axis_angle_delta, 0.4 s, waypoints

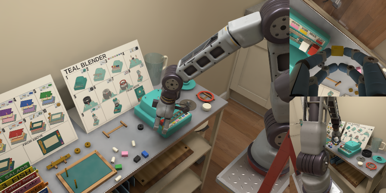R 679 265 97, 10 8 -99, -62 78 0, 21, tips 18 -19 147, 18 18 147, -18 8 143, -18 -7 143. Base. Camera 139 881 924, 56 -54 -63, -68 -73 2

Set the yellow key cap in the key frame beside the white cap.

position: 0.7 -3.3 2.3; rotation: 0.01 -0.07 -1.00 45.3; gripper: 0.6; thumb: 0.0 0.8 -0.3; index: 0.0 -1.1 -0.4; middle: 0.0 0.1 0.1; ring: 0.0 -0.1 0.1
base: 0.0 0.0 0.0
